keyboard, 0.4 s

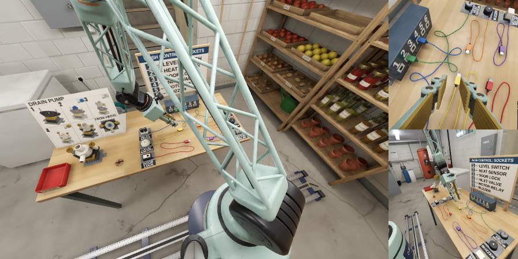R -136 644 533, 43 87 24, 48 1 -88, 33. Camera 745, 0 81 59, 100 0 0

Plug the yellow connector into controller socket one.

> a1 f22 s11 e7
